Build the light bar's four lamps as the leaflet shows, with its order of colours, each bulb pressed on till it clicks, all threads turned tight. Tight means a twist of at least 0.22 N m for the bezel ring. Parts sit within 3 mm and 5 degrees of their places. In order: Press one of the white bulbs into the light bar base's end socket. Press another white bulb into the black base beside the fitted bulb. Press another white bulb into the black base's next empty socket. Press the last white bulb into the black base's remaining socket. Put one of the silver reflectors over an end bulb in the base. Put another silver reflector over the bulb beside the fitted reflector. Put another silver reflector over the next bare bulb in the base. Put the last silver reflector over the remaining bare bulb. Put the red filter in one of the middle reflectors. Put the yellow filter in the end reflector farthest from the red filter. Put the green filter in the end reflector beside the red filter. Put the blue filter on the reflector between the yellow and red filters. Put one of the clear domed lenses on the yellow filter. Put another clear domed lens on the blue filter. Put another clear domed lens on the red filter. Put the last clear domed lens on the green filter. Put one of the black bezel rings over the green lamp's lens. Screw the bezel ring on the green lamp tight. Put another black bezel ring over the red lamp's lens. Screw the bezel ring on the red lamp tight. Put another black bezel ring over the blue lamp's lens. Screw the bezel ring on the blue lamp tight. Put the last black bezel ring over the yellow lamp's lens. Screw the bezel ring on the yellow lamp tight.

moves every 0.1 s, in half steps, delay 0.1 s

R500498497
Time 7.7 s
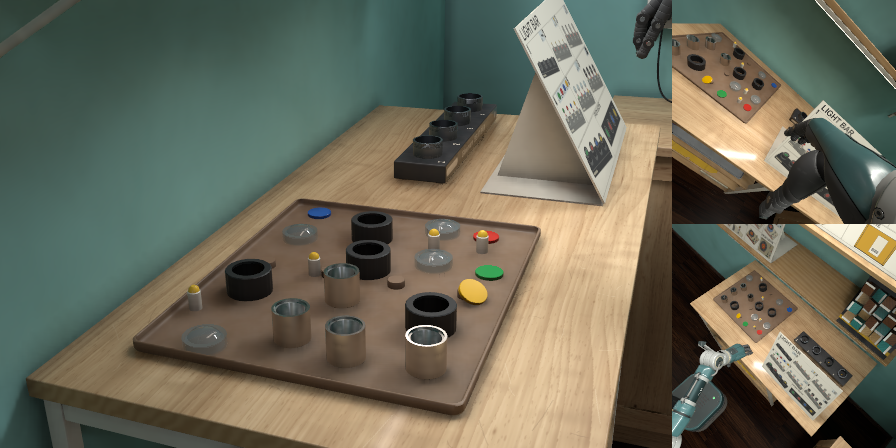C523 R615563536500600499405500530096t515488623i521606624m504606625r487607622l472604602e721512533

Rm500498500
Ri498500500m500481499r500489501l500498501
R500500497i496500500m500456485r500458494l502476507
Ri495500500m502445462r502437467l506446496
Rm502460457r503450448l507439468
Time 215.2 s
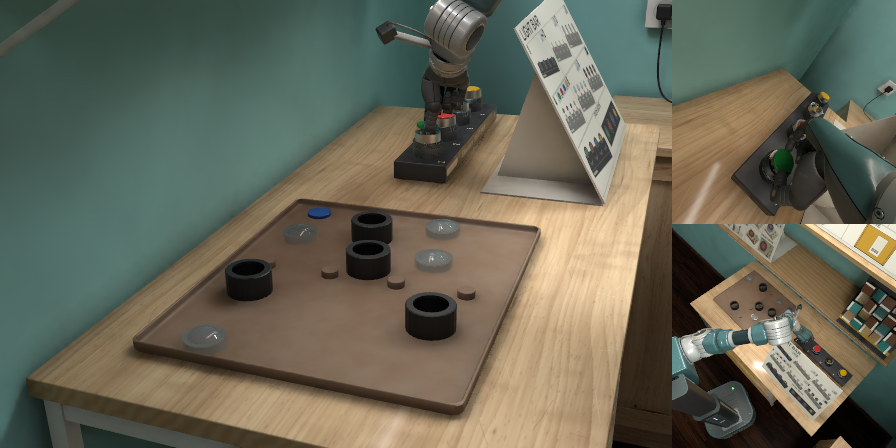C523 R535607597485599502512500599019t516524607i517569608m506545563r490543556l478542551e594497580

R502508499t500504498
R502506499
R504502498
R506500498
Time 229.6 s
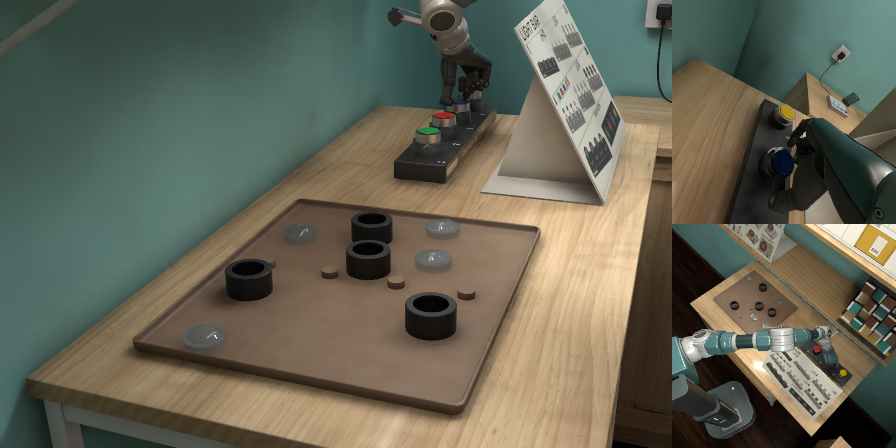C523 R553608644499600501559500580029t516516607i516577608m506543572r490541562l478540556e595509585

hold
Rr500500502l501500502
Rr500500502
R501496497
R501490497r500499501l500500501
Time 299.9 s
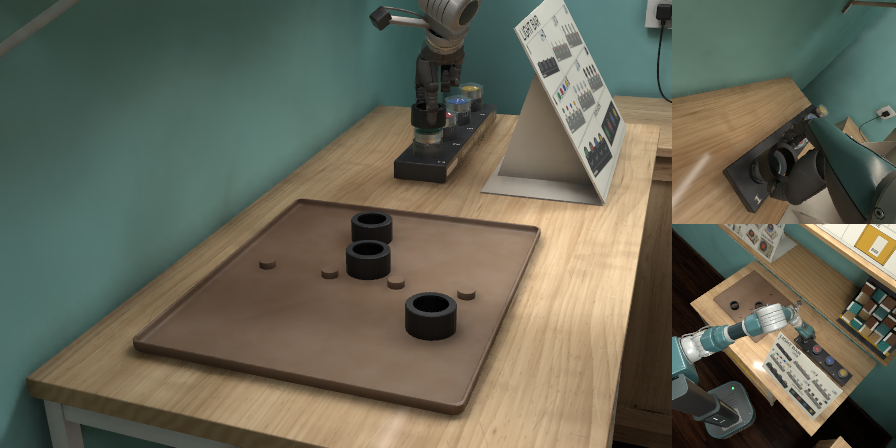C523 R535598597500600500498500600051t514514624i524580625m506579625r490543556l478542551e589485572

R494502492510500489500
R487506486520500480500
R487510484522502480500
R492508491517502484500
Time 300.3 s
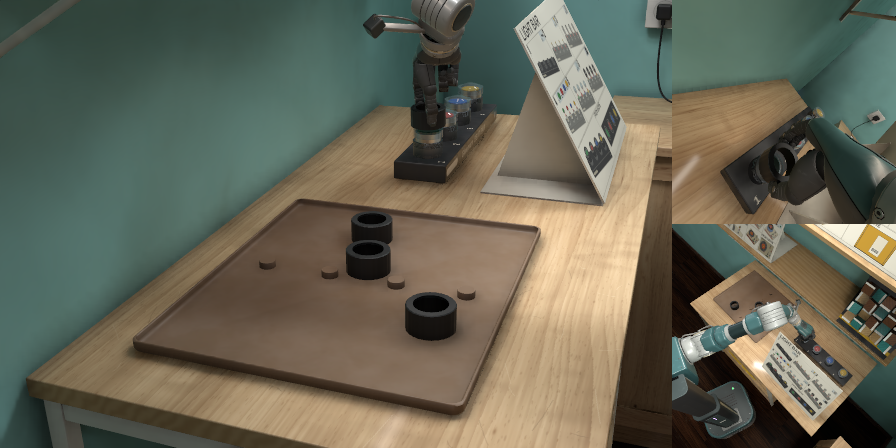C523 R534599596509599509498491600051t513514624i524580625m507580625r490543556l478542551e582489569

R498504496509500492500
R505500502t503522496m500488497
R508498503
R508498503
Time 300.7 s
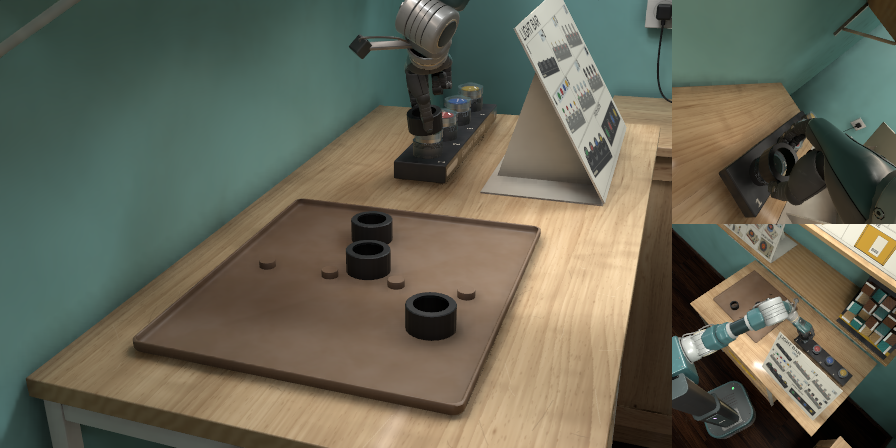C523 R534600596514598515497486599051t514514624i524580625m507579625r490543556l478542551e580490568

R507502501493500505500
R508506503486500513500
R507508506480500520500
R506510504479500522500
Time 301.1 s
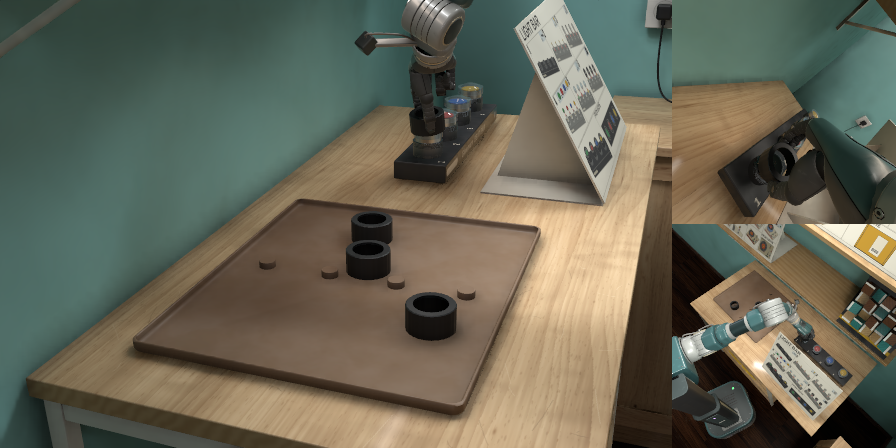C523 R535601597509599508498492600051t514514624i524580625m507579625r490543556l478542551e583488570

R504508500487500515500
R502502499494500507500
hold
R501498497
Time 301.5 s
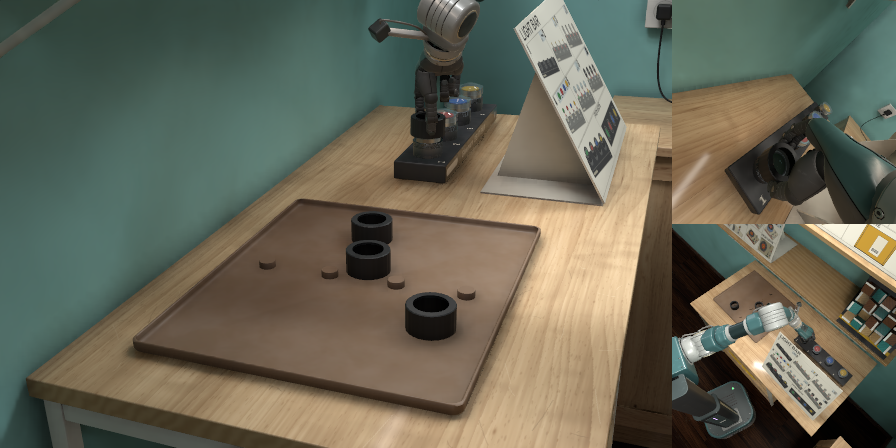C523 R535603597500600500498500600051t514514624i524580625m507579625r490543556l478542551e586488571

hold
hold
R501506497
R499514498
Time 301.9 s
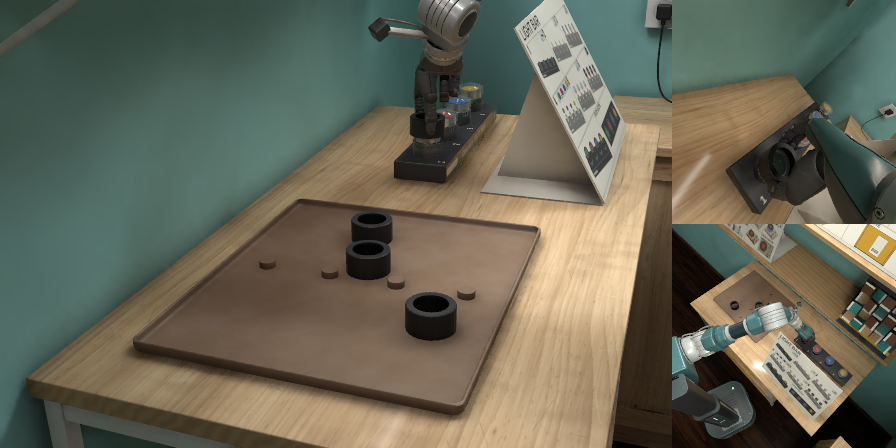C523 R535603597500600500498500600051t514514624i524580625m507579625r490543556l478542551e586488571

R500518500
R500514500
R501510497
R499508498500502500500
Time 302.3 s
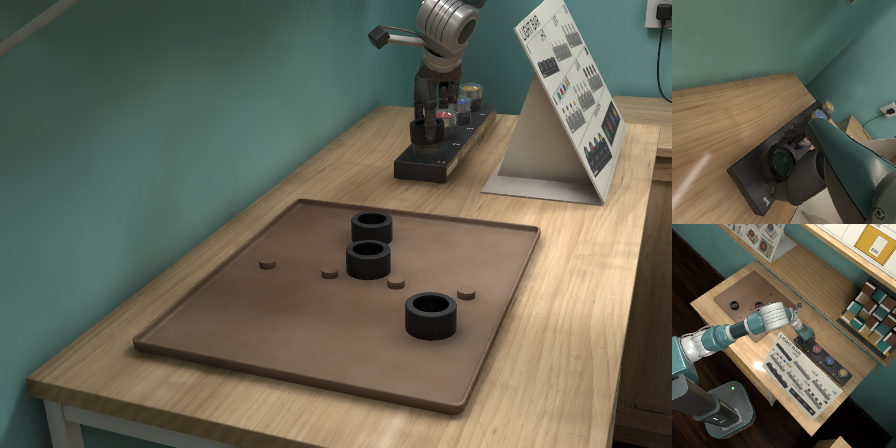C523 R535606598500600500499500600051t514513624i524579625m506579625r490543556l478542551e584490572

R497508499500530500500
R499508498500568500500
R499506498500592500500t504524496i498491499
R499506498499598498500
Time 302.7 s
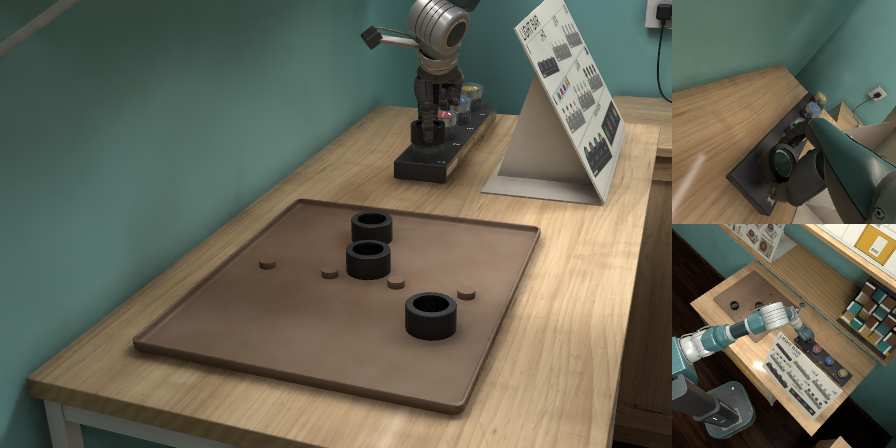C523 R535606598499600500529500596051t513512624i524578625m507578625r490543556l478542551e580495571

R501506497499598498500
R501506497500596500500t506524496
R500506496498566501500
R500506496498528501500
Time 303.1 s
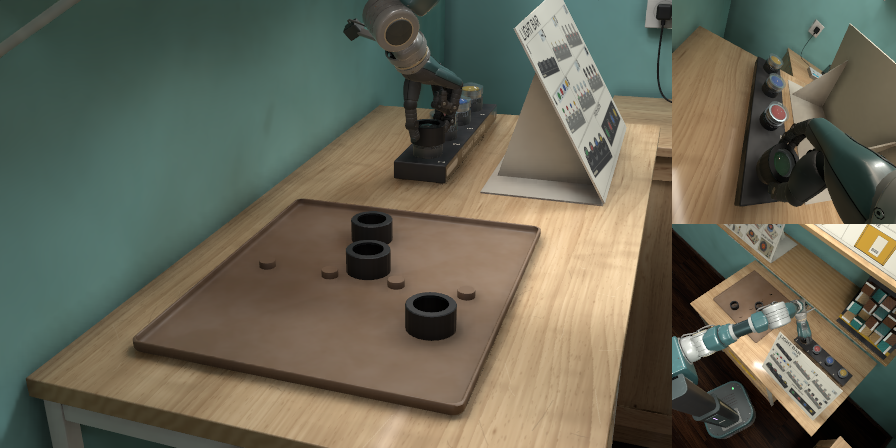C523 R535606598500600501583499556051t513513624i524579625m506579625r490543556l478542551e574503571

hold
R499506498500502500500
hold
hold
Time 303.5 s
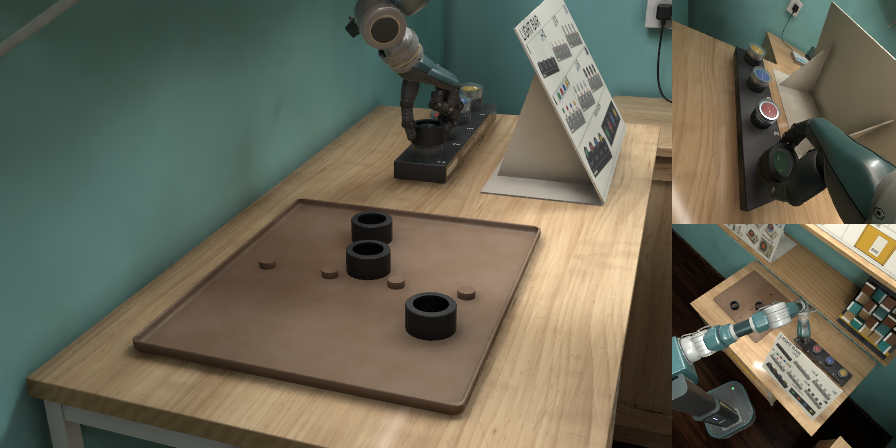C523 R535606598500600500586500551051t514513624i524579625m506579625r490543556l478542551e574504570

Rt504520497i499491499m500491498
Rt502508500i500496500m500496500
Rt500499500i500501500m500501500
Rt500499500i500501500
Rt500499500i500502500m500502500
Rt500498500i500502500m500502500
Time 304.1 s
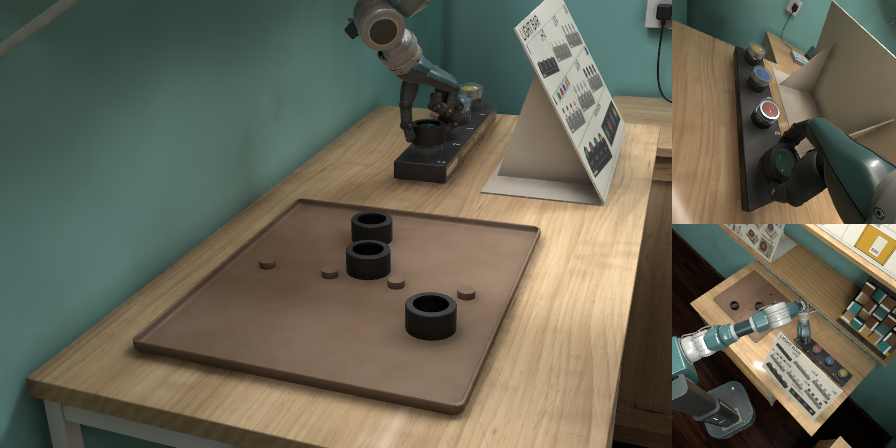C523 R534607598500600500586500551055t514511624i524581625m506582625r490543556l478542551e574504570

Rt501495500i500504500m500504500r500500501
Rt501492500i500508500m500509500r500499502l500500503
Rr500498506l501498505
Rm500504500r500499504l501497506
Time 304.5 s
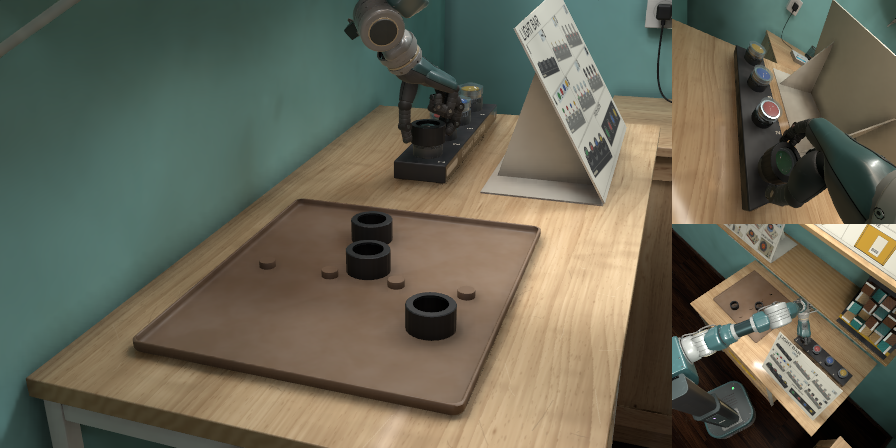C523 R534607598500600500586500551070t514504624i524589625m506590625r490542558l478541554e574504570

Rr500499506l501498504
Rt501500500r500499505
R504498498500496500500r500499503l500500502
R504498498500464500500r500500502e509494507
